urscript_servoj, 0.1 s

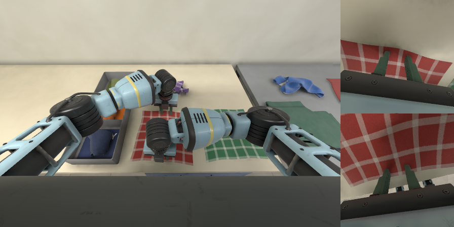R joints 86 9 -93 107 64 -91 103, 327 36 817, -1 0 -100, -7 -100 0, 34. L joints 91 5 -82 61 68 -85 51, 563 22 816, 0 0 -100, -7 -100 0, 36. Torso joints 446. Base. Head 0 54. Camera 165 0 1349, 59 0 -81, 0 -100 0
servoj([1.5031, 0.1507, -1.6287, 1.8672, 1.1197, -1.5815, 1.7982]) # right
rq_move(175) # right
servoj([1.5803, 0.0950, -1.4249, 1.0594, 1.1910, -1.4799, 0.8852]) # left
rq_move(171) # left
set_torso([0.446])
set_base([0.000, 0.000, 0.0000])
set_head([0.0005, 0.9404])

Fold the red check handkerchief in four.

servoj([1.5019, 0.1511, -1.6298, 1.8662, 1.1173, -1.5794, 1.7967]) # right
servoj([1.5786, 0.0946, -1.4250, 1.0576, 1.1896, -1.4772, 0.8842]) # left
set_base([0.000, 0.000, 0.0005])
